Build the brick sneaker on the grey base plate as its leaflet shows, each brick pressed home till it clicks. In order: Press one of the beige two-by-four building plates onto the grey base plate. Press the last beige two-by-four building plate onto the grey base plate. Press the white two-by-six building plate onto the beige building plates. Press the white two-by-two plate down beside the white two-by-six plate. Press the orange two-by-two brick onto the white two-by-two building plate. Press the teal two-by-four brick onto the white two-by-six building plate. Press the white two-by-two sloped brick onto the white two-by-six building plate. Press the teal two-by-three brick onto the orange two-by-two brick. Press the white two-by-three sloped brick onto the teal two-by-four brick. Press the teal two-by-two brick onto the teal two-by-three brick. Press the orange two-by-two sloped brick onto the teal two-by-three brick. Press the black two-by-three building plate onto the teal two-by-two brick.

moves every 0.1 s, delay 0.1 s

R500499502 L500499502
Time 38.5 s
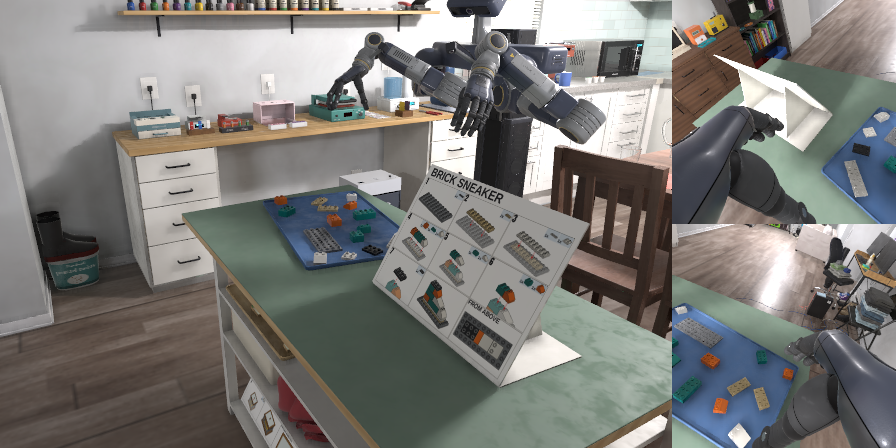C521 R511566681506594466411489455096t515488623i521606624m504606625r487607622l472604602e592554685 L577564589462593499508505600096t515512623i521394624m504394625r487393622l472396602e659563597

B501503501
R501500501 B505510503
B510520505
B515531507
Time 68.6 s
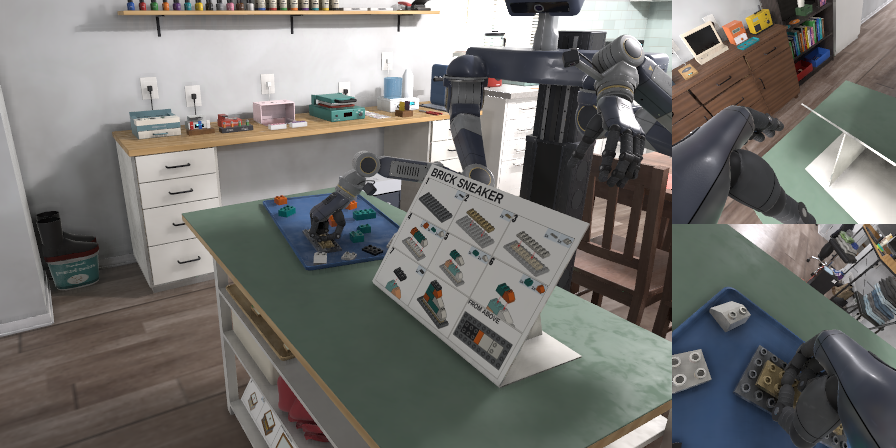C521 R493640578498600498405498468000t517539601i520551602m507544565r491540558l479539553e592606596 L614564482463593493492505600096t515512623i521394624m504394625r487393622l472396602e693563502

R503494502t500494505i498508505m500500504r500500505l500500505
R504489502500501500500i498508504m500498505l500500505
R512484503499504502500i499506503m500498505r500500503l500500503
R523482504497508504500i500502501r500500502l500500502
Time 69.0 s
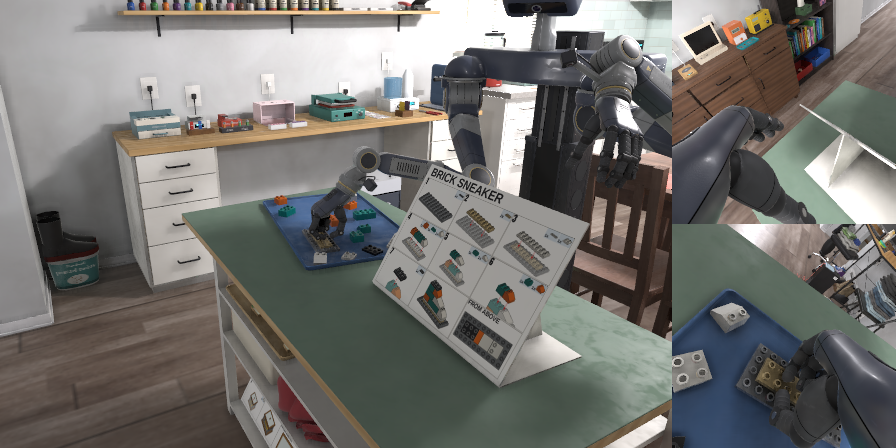C521 R494637578499600499405499469003t517534606i518560608m506543571r491540563l479539558e592605595 L613564482463593493492505600096t515512623i521394624m504394625r487393622l472396602e693563502

R539485505494515505500r500500502e546506511
R552490507493521505500m500501501l500500501e560506520
R557495508495523502500
R556500508497523498500m500501501r499501501
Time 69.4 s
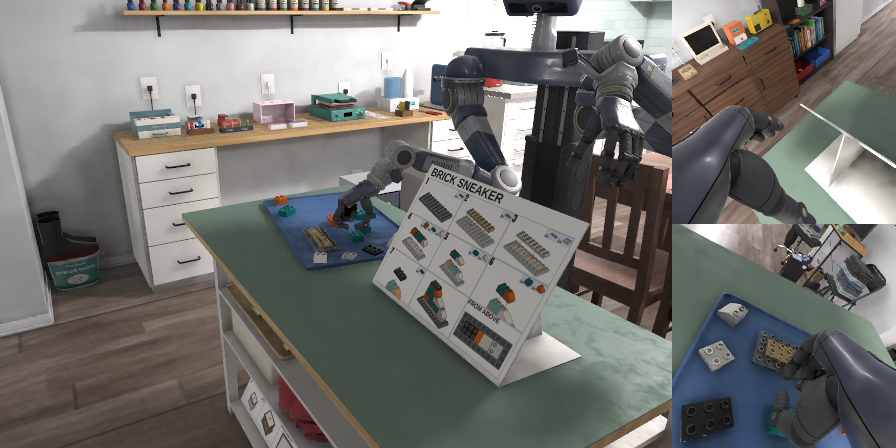C521 R513631580491599492401490494004t517533607i518561608m506543574r491540565l479539559e612608601 L613564482463593493492504600096t515512623i521394624m504394625r487393622l472396602e693563502

R555505506502523494500
R552510505505523491500
R538514504506517493500
R523516503505510495500
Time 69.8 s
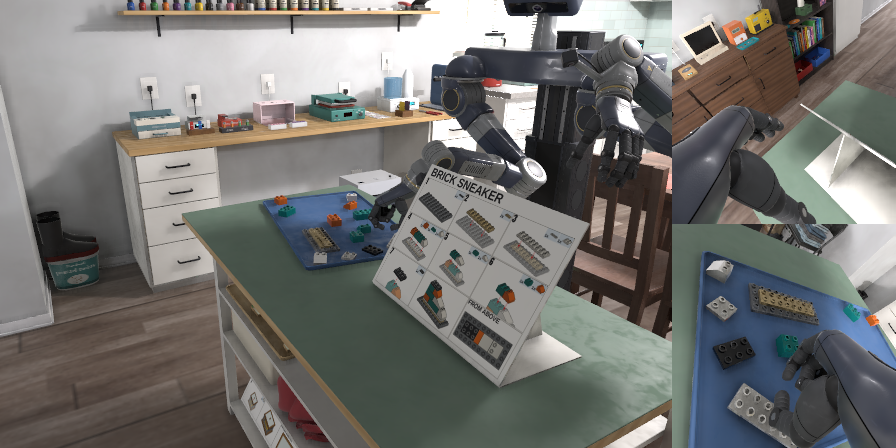C521 R536634582497600496404498527005t517533607i518561608m506543574r490540566l479539559e631605609 L613564482463593493492505600096t515512623i521394624m504394625r487393622l472396602e693563502

R511511502
hold
hold
R500499501500501500500
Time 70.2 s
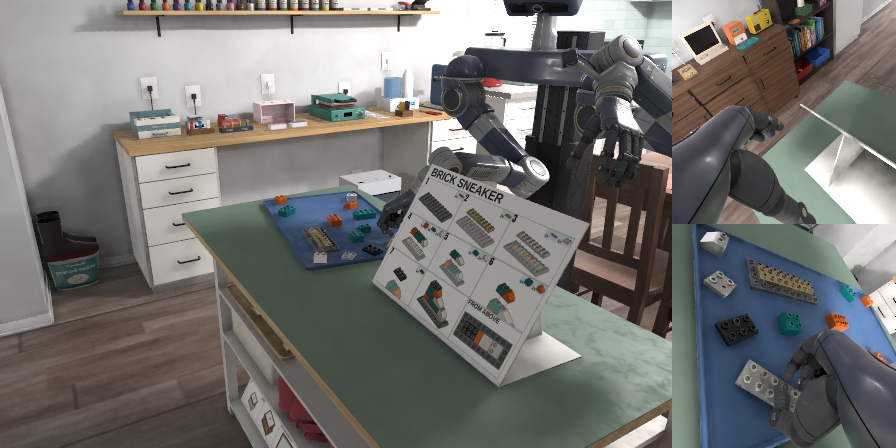C521 R540638582500600500405500532005t517533607i518561608m506543574r490540566l479539559e633605610 L613564482463593493492505600096t515512623i521394624m504394625r487393622l472396602e693563502

hold
hold
R500502501t500496500i499504500
R500504501500499499500t499488500i498512499
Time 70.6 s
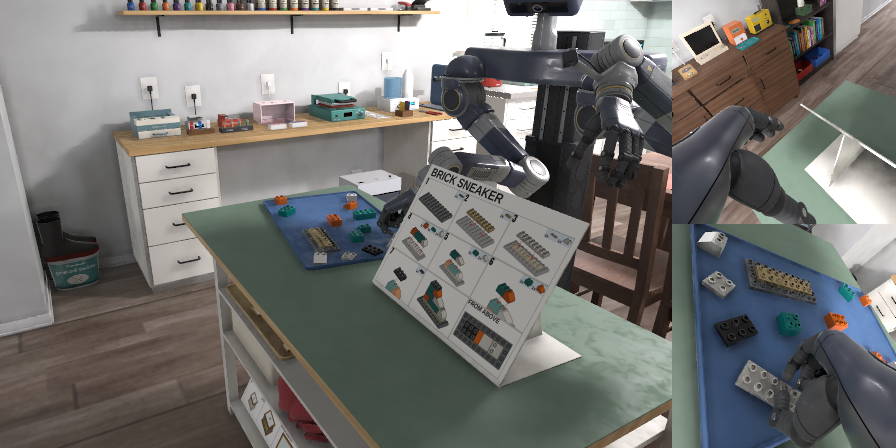C521 R540637582499600500406499533005t517533607i518561608m506543574r490540566l479539559e633604610 L613564482463593493492505600096t515512623i521394624m504394625r487393622l472396602e693563502

R501506501t499490499
R500507501500500500500t499492500e501500501
R500508501t500497500i500502500e501500501
R500507502
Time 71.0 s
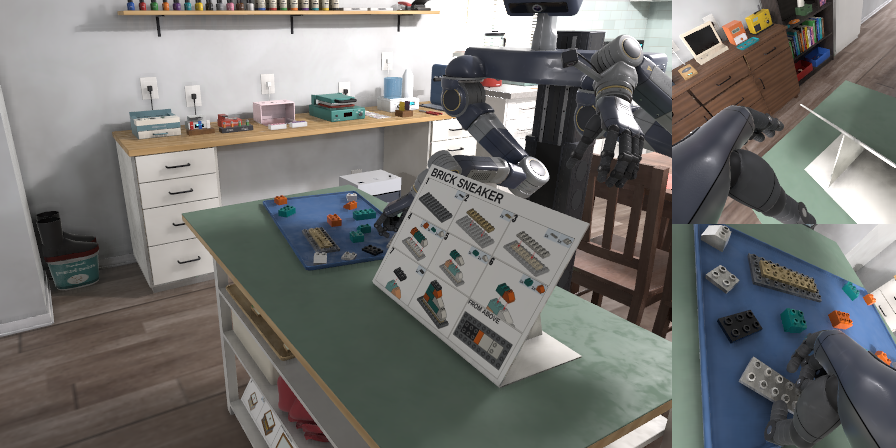C521 R540640582500600500406500533022t516522606i517573607m506543574r490540566l479539559e633605611 L613564482463593493492505600096t515512623i521394624m504394625r487393622l472396602e693563502

R500504502
hold
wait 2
Rt501508500i501492500
Rt501512500i501488500
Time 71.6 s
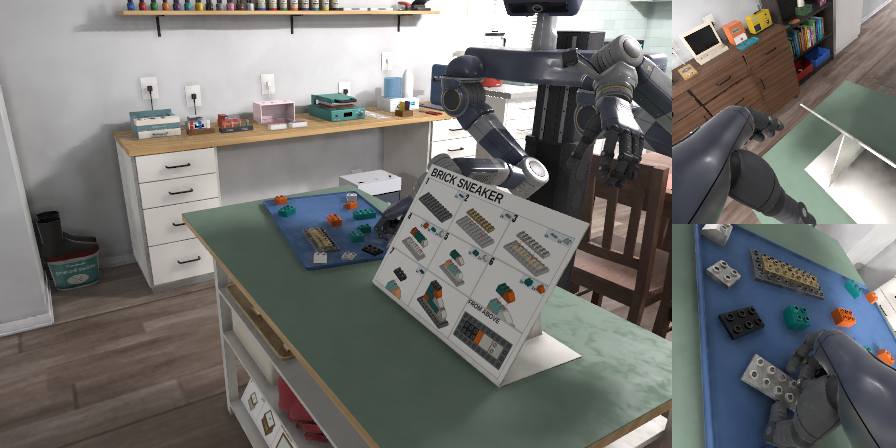C521 R540642582500600500406500533022t517521606i517573608m506543574r490540566l479539559e633605611 L613564482463593493492505600096t515512623i521394624m504394625r487393622l472396602e693563502

Ri501489500
Rt500502499i500499499
Rt500501497i501495496m500500498r500500498l500500499
Rt500505496i501492495m500500497r500500497l501500497
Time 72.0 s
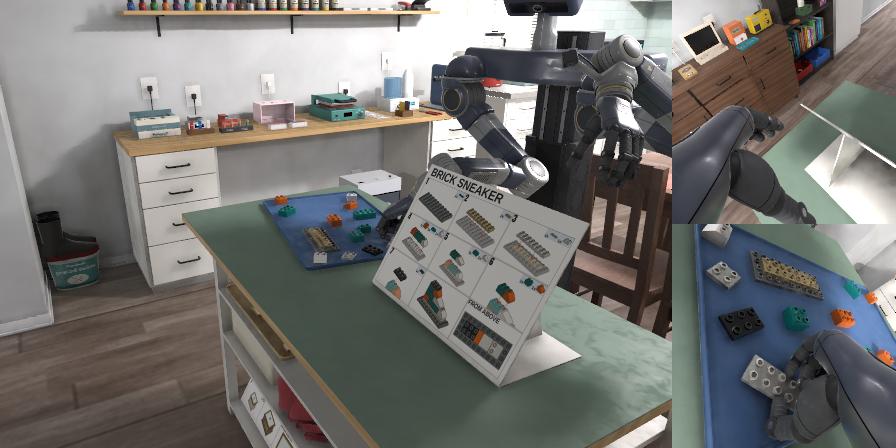C521 R540642582500600500406500533015t517526608i517568609m506543574r490540566l479539559e633605611 L613564482463593493492505600096t515512623i521394624m504394625r487393622l472396602e693563502

R498494501499499500500t501507497i502491496m500500497
R493484501498498501500t501509497i502490497m500500497r500500497l501501497
R481478501497494504500m500500497r500500497
R467477501494487507500t500510496m500500497l500500498
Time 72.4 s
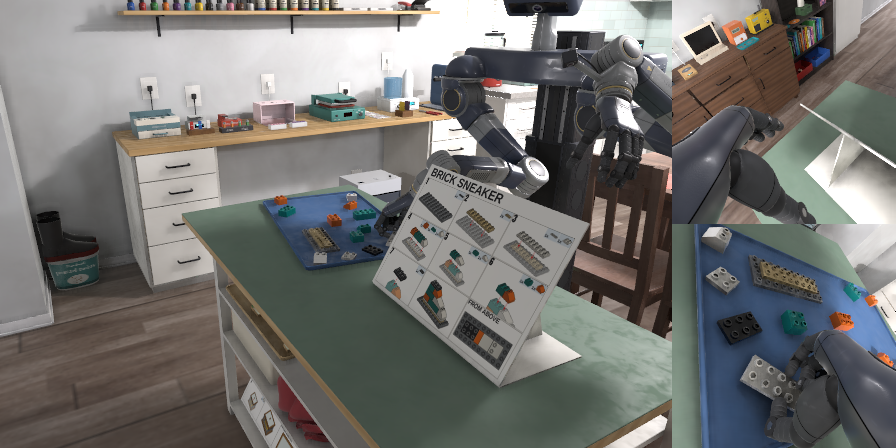C521 R539639582500600499405500531015t518525607i518567607m506544571r490540563l479539556e633605610 L613564482463593493492505600096t515512623i521394624m504394625r487393622l472396602e693563502

R456481501494483508500i501490496m500500497r500500497l500500498
R451487501496482508500
R449493500499481506500m500500497r500501497l500501498
R448497499502481503500
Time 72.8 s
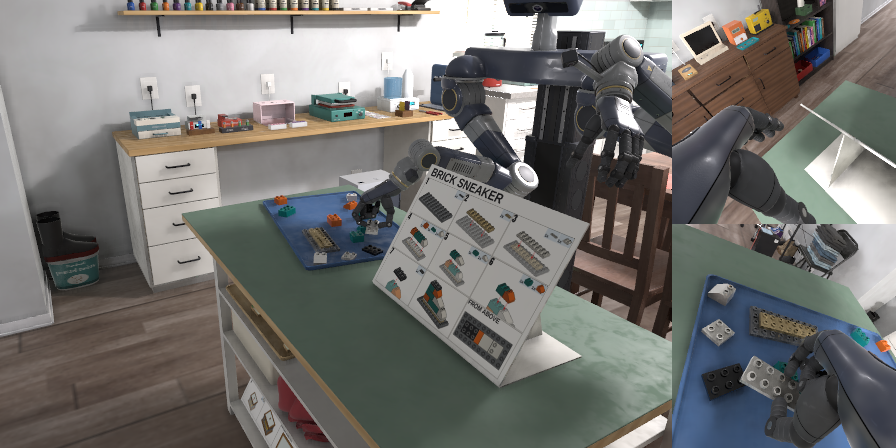C521 R521631582490599491401491509015t517525607i517567608m506544567r490540559l479540554e623608606 L613564482463593493492505600096t515512623i521394624m504394625r487393622l472396602e693563502

R448502499505481499500m500500497r500501498l500501498
R448507498507481495500e439487475
R456510499506484494500
R471513500504489495500m500501499r500501499l500501499
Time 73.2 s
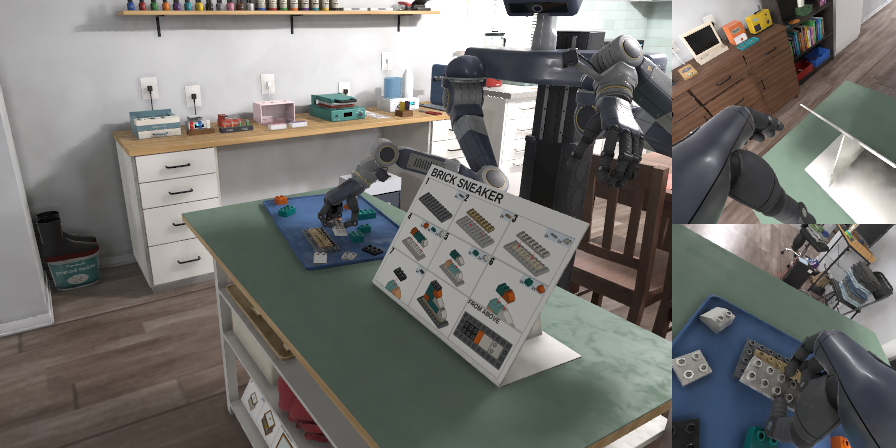C521 R498632581495600496402494480015t517525607i517567608m506544564r490541557l478541552e599606596 L613564482463593493492505600096t515512623i521394624m504394625r487393622l472396602e693563502

R486511501502494497500
R496505501
Rr500502499
hold
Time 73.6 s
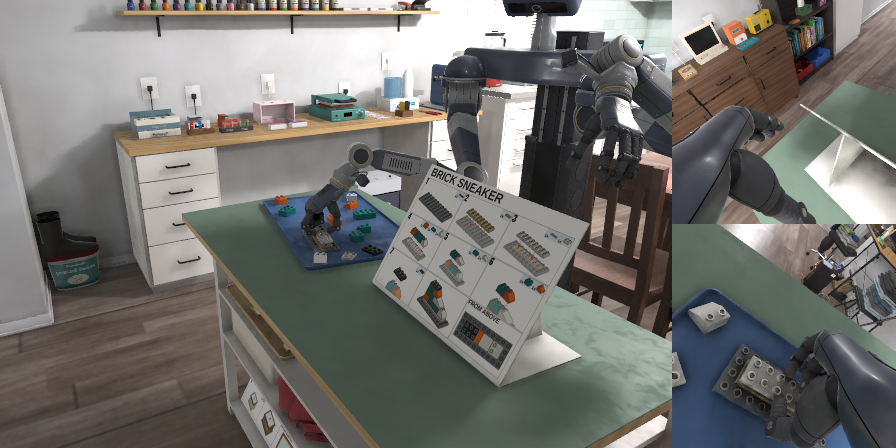C521 R490636581500600500405500469016t517525607i517567608m506545563r490542556l478542551e588604594 L613564482463593493492505600096t515512623i521394624m504394625r487393622l472396602e693563502

hold
hold
R499501501496500500500
R499502502492499499500
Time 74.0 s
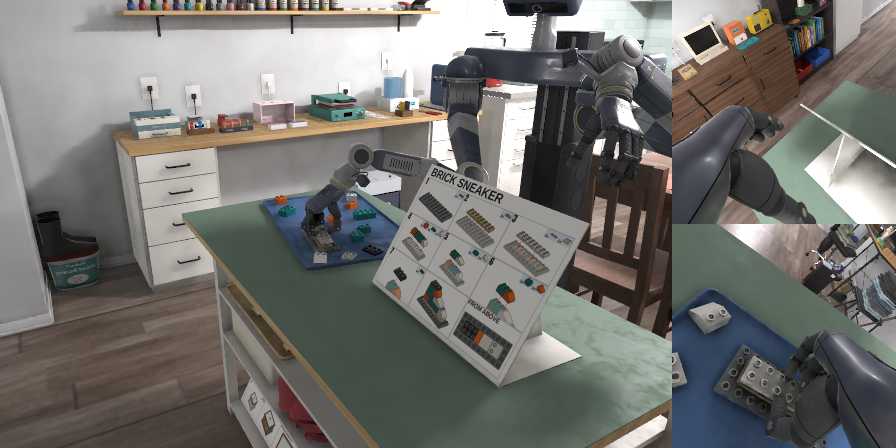C521 R490636581500600500405500470016t517525607i517567608m506545563r490543555l478542551e588604594 L613564482463593493492505600096t515512623i521394624m504394625r487393622l472396602e693563502

R499502503
R500502502498500500500
hold
R500500501
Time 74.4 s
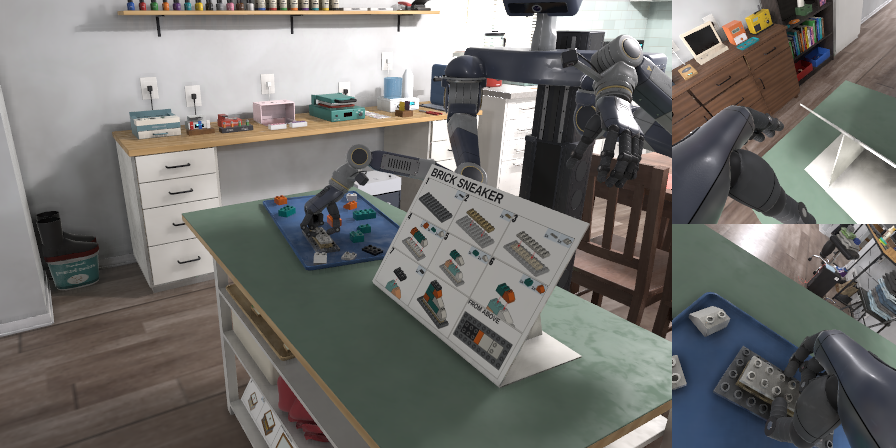C521 R489637581501600493405499469016t517525607i517567608m506545563r490543555l478542551e588605595 L613564482463593493492505600096t515512623i521394624m504394625r487393622l472396602e693563502

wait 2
R500500502
R500501502500501499500
hold
R501502501
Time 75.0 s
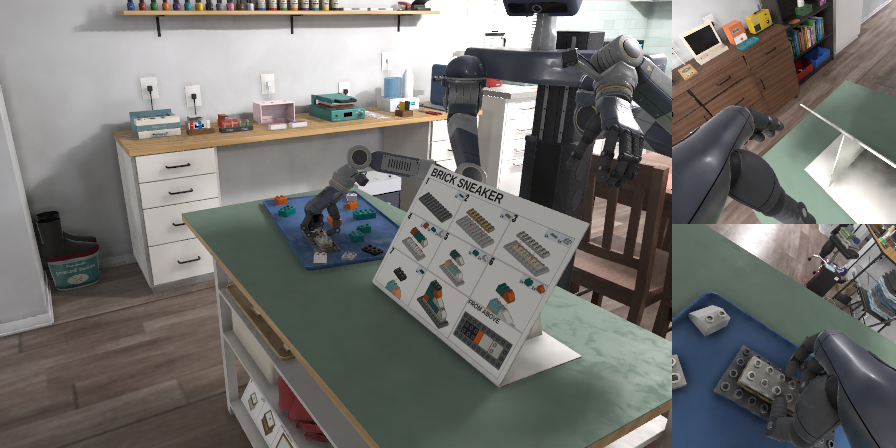C521 R489637581501600493405499469016t517525607i517567608m506545563r490543555l478542551e588605595 L613564482463593493492505600096t515512623i521394624m504394625r487393622l472396602e693563502

R501504501
R501506501
hold
hold
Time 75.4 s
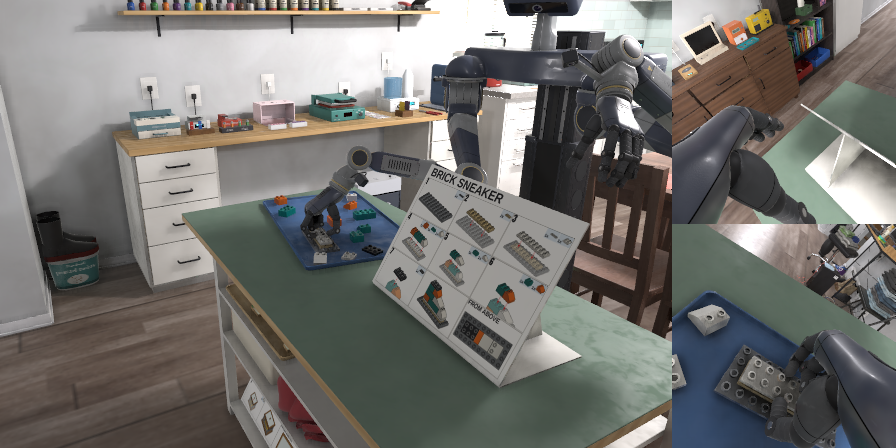C521 R489638581501600492405499470016t517525607i517567608m506545563r490543555l478542551e588605595 L614564482463593493492505600096t515512623i521394624m504394625r487393622l472396602e693563502

hold
R500503501t500505499i501494498
R500500501t500500501i500499500
R500495502504500500500t500498500i500502500
R500491502507500501500t500497500i500503500
